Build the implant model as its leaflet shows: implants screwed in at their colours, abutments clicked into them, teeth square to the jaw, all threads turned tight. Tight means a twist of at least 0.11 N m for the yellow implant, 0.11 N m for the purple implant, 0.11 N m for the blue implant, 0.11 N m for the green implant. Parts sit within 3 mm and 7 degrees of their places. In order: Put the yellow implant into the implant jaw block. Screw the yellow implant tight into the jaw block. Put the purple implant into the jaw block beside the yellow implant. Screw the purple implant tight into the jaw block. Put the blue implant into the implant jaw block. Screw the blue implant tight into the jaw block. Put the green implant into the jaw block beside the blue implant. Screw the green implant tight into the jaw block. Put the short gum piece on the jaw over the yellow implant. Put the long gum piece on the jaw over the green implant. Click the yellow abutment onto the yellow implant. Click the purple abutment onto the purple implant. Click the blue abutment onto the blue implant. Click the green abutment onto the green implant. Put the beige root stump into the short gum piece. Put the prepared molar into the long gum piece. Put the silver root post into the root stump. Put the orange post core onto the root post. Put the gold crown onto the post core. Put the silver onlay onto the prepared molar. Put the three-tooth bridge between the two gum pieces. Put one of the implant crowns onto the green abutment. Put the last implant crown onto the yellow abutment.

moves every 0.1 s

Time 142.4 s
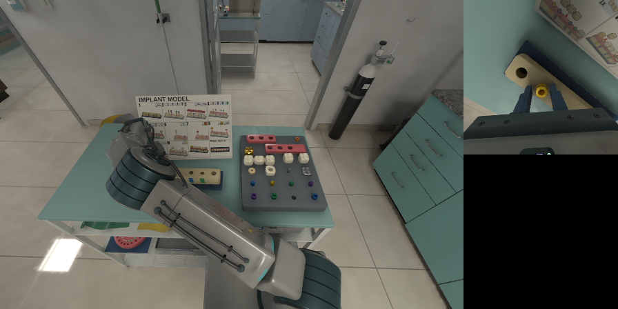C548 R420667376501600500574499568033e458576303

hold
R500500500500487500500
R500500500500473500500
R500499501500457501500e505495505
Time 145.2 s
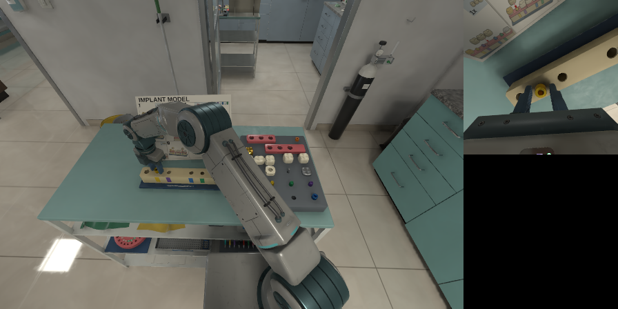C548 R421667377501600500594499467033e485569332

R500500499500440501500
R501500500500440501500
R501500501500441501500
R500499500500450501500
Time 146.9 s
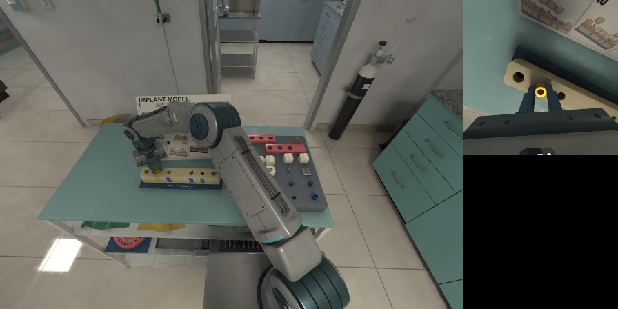C548 R421667377500600500591500542021e490571336

R501500500500560499500
R501500500500561499500
R501500500500561499500
R501500500500560499500e486495486
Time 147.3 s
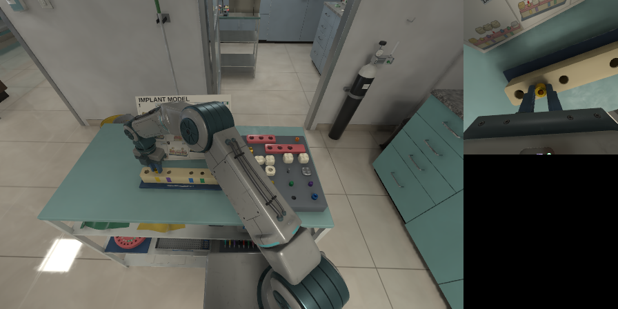C548 R421667377500600500592500461021e486569332

R501500500500560498500
R501500500499560498500
R501500500499561499500
R501500500500561499500
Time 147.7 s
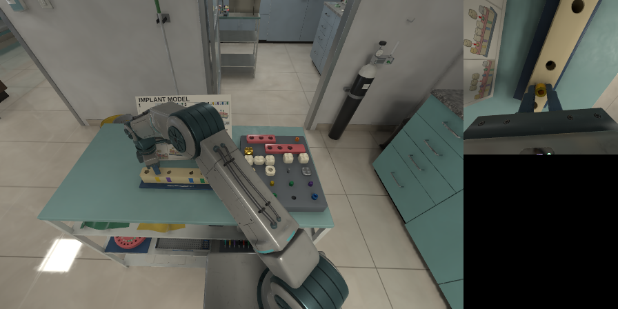C548 R421667377499600500533500406021e481567327

R501500500500560498500
R501500500499560499500
R501500500500560499500
R501500500500561499500
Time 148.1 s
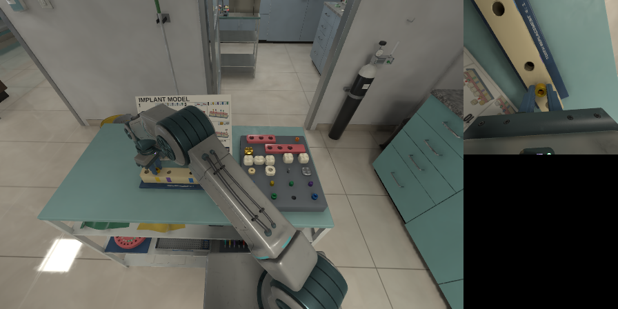C548 R421667377499600500462499408021e477567322

R501500500500561499500
R501500501500560499500
R501500501500560499500
R501500501500560499500
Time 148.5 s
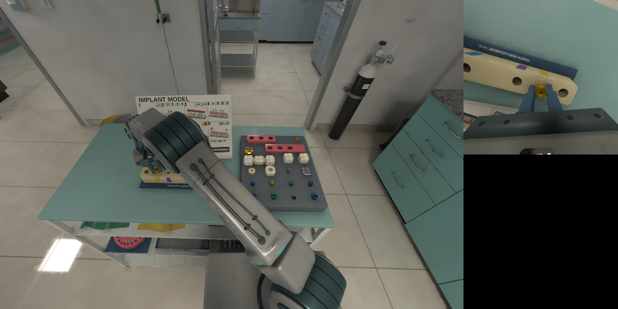C548 R421667377499600500403499476021e472568318

R501500501500560499500e486505486
R501500501500560499500
R501500501500561499500
R501500501500561499500
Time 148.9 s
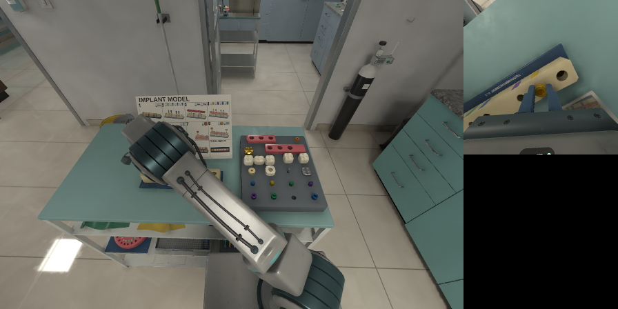C548 R421667377499600500417499556021e467569312

R501500501500560499500
R501500501500560498500
R501500501500561498500
R501500501500561498500
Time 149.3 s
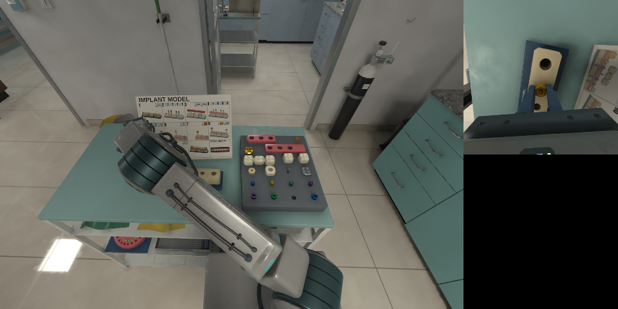C548 R421667376500600500485500599021e463572308

R501500501501560499500
R501500501501558499500e489510488
R501500501500550499500
R501499501500538499500
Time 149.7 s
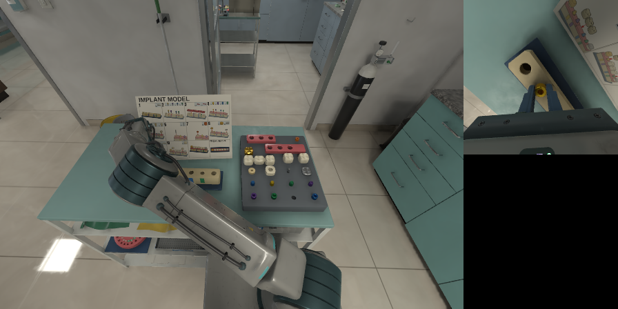C548 R421667376500600500559500581021e459576305

R501499501500522499500
hold
hold
hold
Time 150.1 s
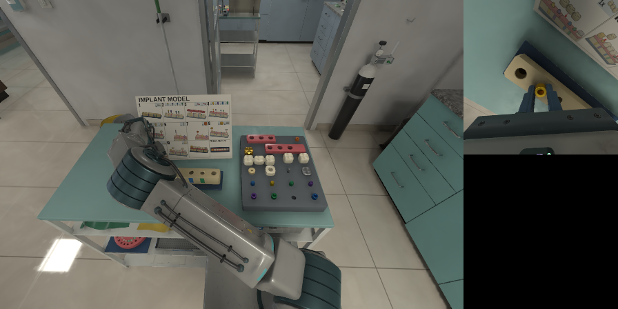C548 R421667376501600500574500568021e458577304

R501500501501500500513
hold
hold
R500500499
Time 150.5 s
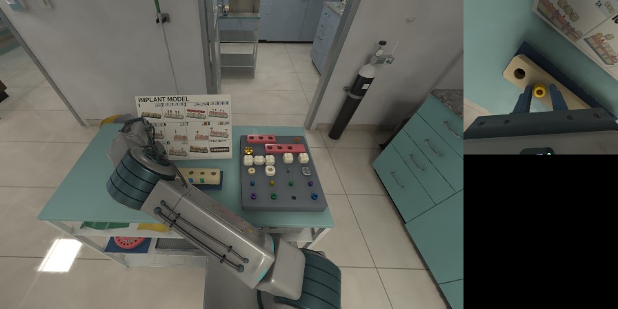C548 R421667377500600501574499567034e458576303

hold
hold
hold
R503490499500493500500
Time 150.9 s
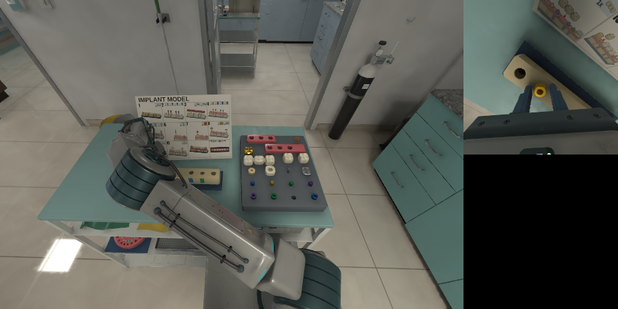C548 R421667376501600501573499568034e458576303

R508480497499485500500
R523478493499470500500
R540486489500457500500
R552494486500452501500
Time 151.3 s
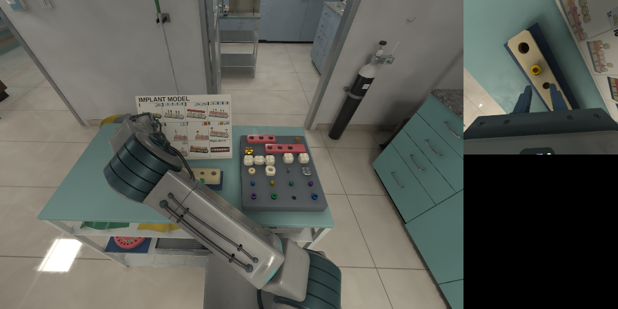C548 R432660373501600501536499593034e464566301

R555497485499454500500
R556499485499456500500
R555500484500457500500e531467499
R556499484500457500500
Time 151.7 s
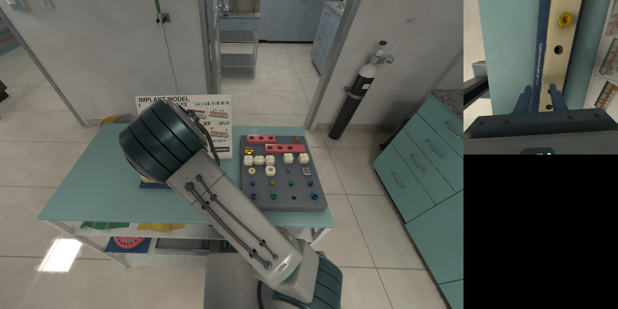C548 R454660367500600501477499597034e476550301

R556499484500456500503
R555499485499456500500
R556500484499456500500
R555499484499456500500
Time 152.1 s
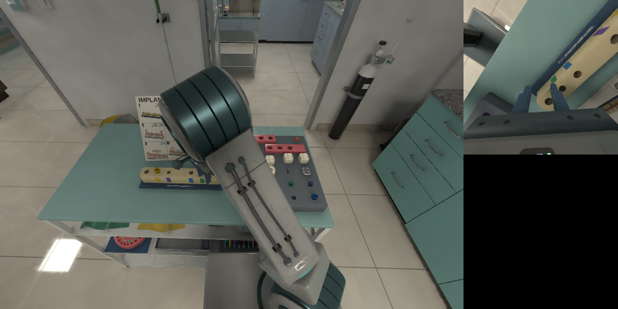C548 R476660361500600500425500566037e492539302

R555499484500456500500
R555499485500457500500
R556500485500457500500
R555500485500457500500
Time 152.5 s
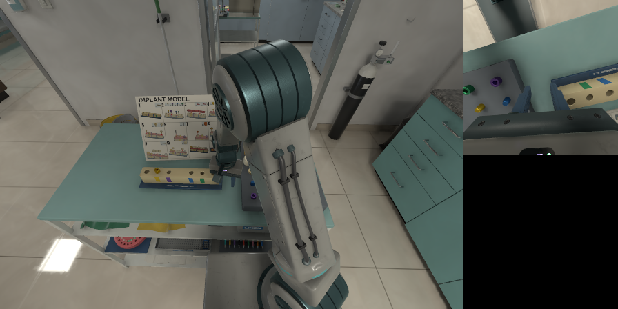C548 R498660355500600501401500513037e508532303

R555500485500456500500
R552503485499454500500
R548507486499453500500
R536514490500460500500
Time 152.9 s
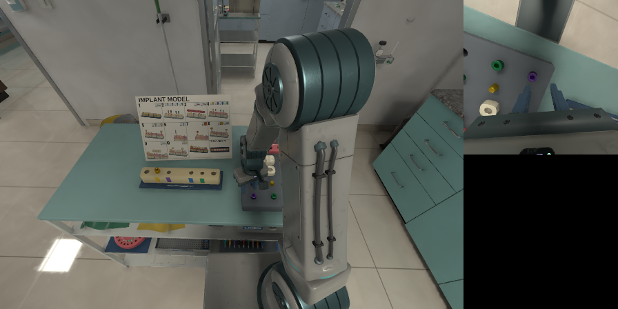C548 R518662349499600500412499452037e523528304

R523517494500470500500
R510514497500483499500
hold
hold
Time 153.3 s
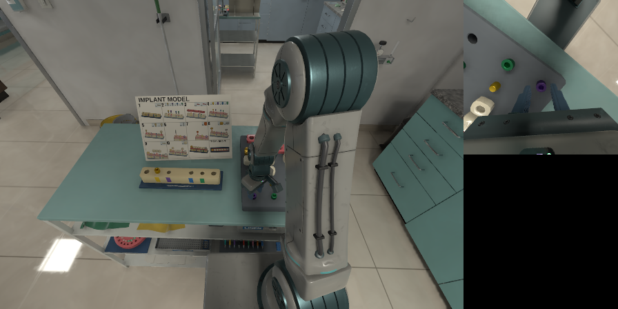C548 R522666348500600500424500435037e527530308

hold
hold
R499503501
R498508501
R499514501
